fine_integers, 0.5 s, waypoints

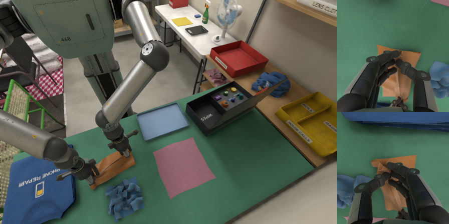R 555 -155 43, 0 0 -100, -98 -19 0, 1, tips 0 -16 143, 23 -5 144, 0 3 145, -23 -6 144. L 491 21 45, 0 1 -100, 98 19 0, 0, tips 0 16 143, 23 6 144, 0 -1 147, -23 5 144. Base. Camera 863 120 820, -55 21 -81, 36 93 0
55545,-15541,4303,-24264,19920,-11,105,0,-1625,14282,2303,-486,14420,0,250,14548,-2303,-559,14385,49128,2073,4524,-20027,-24156,-68,0,0,1557,14337,2303,557,14370,0,-118,14650,-2303,450,14415,0,0,0

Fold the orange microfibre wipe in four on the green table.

55392,-15782,2662,-24269,19924,-12,0,0,-1247,14157,2303,-583,14337,0,-111,14411,-2303,-561,14424,48627,2061,2735,-19932,-24255,62,0,0,942,14091,2303,551,14432,0,574,14356,-2303,427,14411,1,-5,-3
